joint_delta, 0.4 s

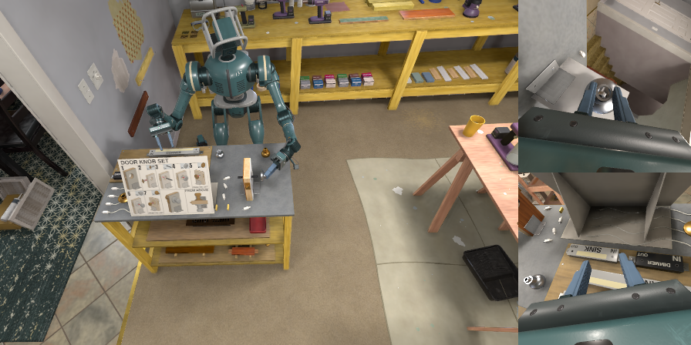R joints 25 29 19 118 -131 99 -11, 506 -352 158, 74 25 -63, 32 -95 0, 50. L joints 53 16 -10 56 -102 56 46, 731 175 130, 67 -71 -24, 34 0 94, 28. Torso joints 321. Base. Camera 1610 155 1258, -62 -1 -78, 5 100 -6

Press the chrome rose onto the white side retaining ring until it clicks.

R500500501500501500499500 L500494494504494494508473 B500500500
